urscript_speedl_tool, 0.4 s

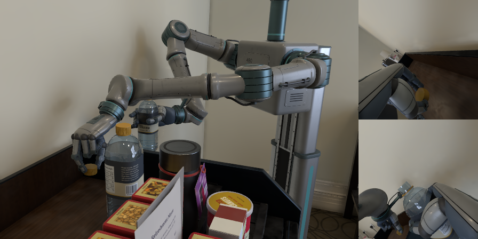R -112 276 943, -40 5 -91, -91 -8 40, 35, tips 13 19 121, 20 79 124, 2 59 123, -13 70 119, -28 92 103. L -224 339 727, -1 97 -23, 66 18 73, 26, tips 14 -18 122, 23 -58 122, 6 -60 124, -8 -29 65, -17 -31 57. Camera 447, 1 28 96, 100 -2 0

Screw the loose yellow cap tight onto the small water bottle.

speedl(in_tool([0.000, 0.002, 0.001, 0.00, -0.02, -0.04]), a=5) # right
rq_move(200) # right
set_thumb([0.000, 0.000, 0.000]) # right
set_index([0.000, 0.000, 0.000]) # right
set_middle([0.000, 0.000, 0.000]) # right
set_ring([0.000, 0.000, 0.000]) # right
set_little([0.000, -0.005, 0.002]) # right
speedl(in_tool([0.020, 0.156, -0.216, 0.00, 0.00, 0.00]), a=5) # left
rq_move(226) # left
set_thumb([0.000, -0.010, -0.002]) # left
set_index([0.000, 0.003, 0.000]) # left
set_middle([-0.001, 0.003, -0.003]) # left
set_ring([0.000, 0.000, 0.000]) # left
set_little([0.000, 0.000, 0.000]) # left
